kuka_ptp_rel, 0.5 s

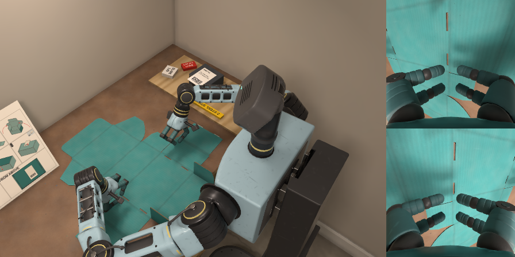R joints 38 46 -50 98 76 -78 -51, 468 -159 58, 0 41 -91, 4 91 41, 17, tips 19 -17 109, 19 17 109, -19 16 109, -19 -17 109. L joints 55 48 -70 92 87 -70 -56, 484 152 58, -3 -40 -92, 4 91 -40, 18, tips 18 17 109, 19 -17 109, -19 -17 109, -19 16 109. Torso joints 702. Base. Camera -175 670 1311, 37 -56 -74, -82 -57 2

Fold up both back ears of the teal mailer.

R: PTP_REL {A1 5.20, A2 -6.85, A3 -1.09, A4 -18.11, A5 -1.40, A6 -0.27, A7 -10.05}
R: GRIP(17.6)
L: PTP_REL {A1 2.25, A2 -8.93, A3 0.37, A4 -20.12, A5 -0.47, A6 -1.11, A7 -10.95}
L: GRIP(17.6)
